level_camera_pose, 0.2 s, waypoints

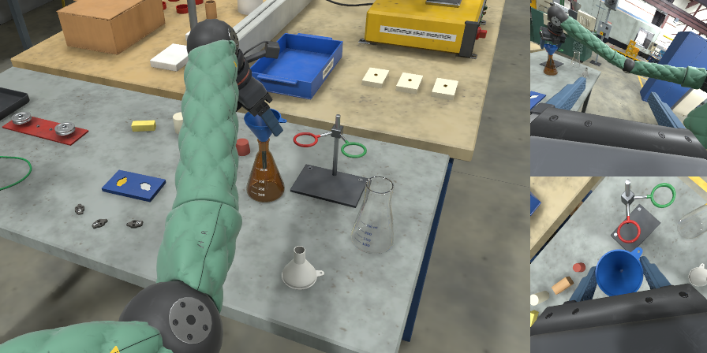R -18 541 877, 40 88 25, 53 0 -85, 72. L -630 379 670, 93 7 -37, -36 -15 -92, 110. Camera 1585, -2 62 79, 100 3 0
R495635469540588525553500415072 L343595417593507463464485408110

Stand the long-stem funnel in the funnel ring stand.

R495635469540588525553499415066
